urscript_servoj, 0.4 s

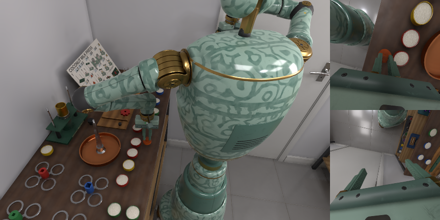R joints 110 46 -98 112 -111 110 -150, 404 -198 401, 0 0 -100, 0 100 0, 110. L joints 30 68 -85 130 70 -88 78, 160 290 67, -17 5 -98, 30 96 0, 16. Torso joints 498. Base. Camera -535 432 892, 71 -23 -67, -28 -96 4
servoj([1.9271, 0.8055, -1.7136, 1.9575, -1.9451, 1.9164, -2.6242]) # right
rq_move(0) # right
servoj([0.5150, 1.1837, -1.4803, 2.2689, 1.2164, -1.5297, 1.3649]) # left
rq_move(218) # left
set_torso([0.498])
set_base([0.000, 0.000, 0.0000])

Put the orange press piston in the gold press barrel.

servoj([0.6223, 1.3807, -1.3942, 2.2642, 1.4318, -1.4894, 1.0540]) # left
rq_move(255) # left
set_base([0.000, 0.000, 0.0003])
